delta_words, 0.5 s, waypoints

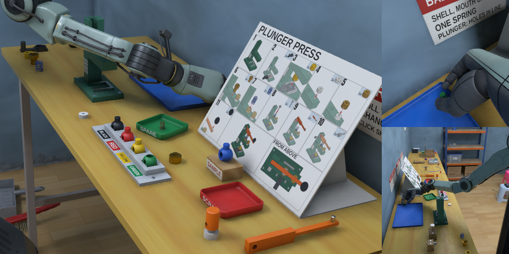R 96 588 1570, 28 60 75, 94 0 -35, 11, tips 20 35 148, 21 77 150, 8 53 89, -13 48 79. Camera 623, 2 40 91, 100 -6 0

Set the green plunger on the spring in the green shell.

R down 6 away 1 tipaway 0 close 3t500502500i500495500m500500500r500500500
